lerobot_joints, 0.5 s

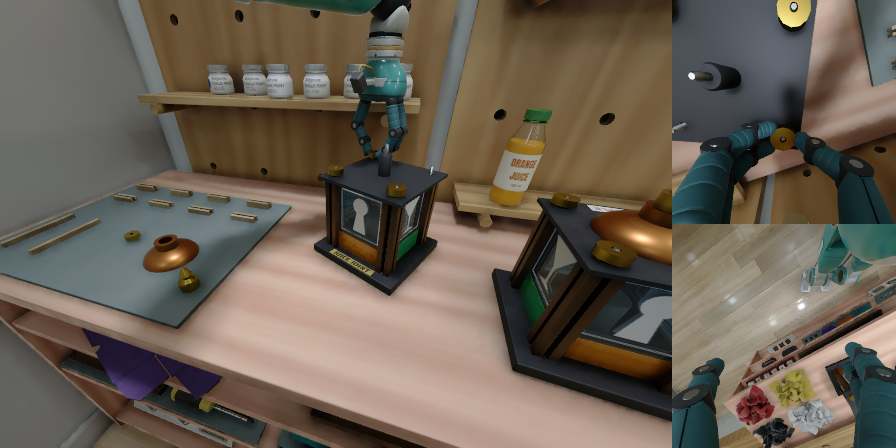R joints 109 108 -72 133 122 -98 -39, 270 -326 386, 0 0 -100, 0 100 0, 126, tips 0 -75 146, 12 74 147, -12 74 147. L joints 79 58 -65 63 -92 88 114, 575 355 184, -1 0 -100, -6 100 0, 17, tips 0 18 145, 12 -16 146, -12 -16 146. Torso joints 481. Base. Head 45 32. Camera 172 63 318, 60 60 -53, 71 -71 0
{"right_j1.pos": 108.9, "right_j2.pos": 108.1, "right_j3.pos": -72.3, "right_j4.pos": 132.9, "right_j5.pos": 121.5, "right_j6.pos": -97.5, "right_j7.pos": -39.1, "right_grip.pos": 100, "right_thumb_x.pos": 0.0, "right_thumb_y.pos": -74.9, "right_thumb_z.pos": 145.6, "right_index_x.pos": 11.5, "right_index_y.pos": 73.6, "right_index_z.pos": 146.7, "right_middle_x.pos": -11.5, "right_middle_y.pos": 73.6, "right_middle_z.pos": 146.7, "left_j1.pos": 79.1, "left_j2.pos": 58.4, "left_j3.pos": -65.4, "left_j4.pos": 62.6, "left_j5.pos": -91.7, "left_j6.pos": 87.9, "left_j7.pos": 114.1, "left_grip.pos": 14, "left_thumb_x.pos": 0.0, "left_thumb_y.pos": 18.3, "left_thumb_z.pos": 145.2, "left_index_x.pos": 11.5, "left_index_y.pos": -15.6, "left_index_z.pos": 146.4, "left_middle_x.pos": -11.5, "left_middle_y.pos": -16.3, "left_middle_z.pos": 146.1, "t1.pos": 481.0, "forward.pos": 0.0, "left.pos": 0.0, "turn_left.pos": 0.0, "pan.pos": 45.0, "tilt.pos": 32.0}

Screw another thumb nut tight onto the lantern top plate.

{"right_j1.pos": 108.9, "right_j2.pos": 108.0, "right_j3.pos": -72.3, "right_j4.pos": 132.9, "right_j5.pos": 121.5, "right_j6.pos": -97.5, "right_j7.pos": -39.1, "right_grip.pos": 100, "right_thumb_x.pos": 0.0, "right_thumb_y.pos": -74.9, "right_thumb_z.pos": 145.6, "right_index_x.pos": 11.5, "right_index_y.pos": 73.6, "right_index_z.pos": 146.8, "right_middle_x.pos": -11.5, "right_middle_y.pos": 73.6, "right_middle_z.pos": 146.8, "left_j1.pos": 79.1, "left_j2.pos": 58.4, "left_j3.pos": -65.5, "left_j4.pos": 62.7, "left_j5.pos": -91.6, "left_j6.pos": 87.8, "left_j7.pos": 84.2, "left_grip.pos": 18, "left_thumb_x.pos": 0.0, "left_thumb_y.pos": 21.8, "left_thumb_z.pos": 145.6, "left_index_x.pos": 11.5, "left_index_y.pos": -19.5, "left_index_z.pos": 146.5, "left_middle_x.pos": -11.5, "left_middle_y.pos": -19.7, "left_middle_z.pos": 146.3, "t1.pos": 481.1, "forward.pos": 0.0, "left.pos": 0.0, "turn_left.pos": 0.0, "pan.pos": 44.8, "tilt.pos": 32.0}
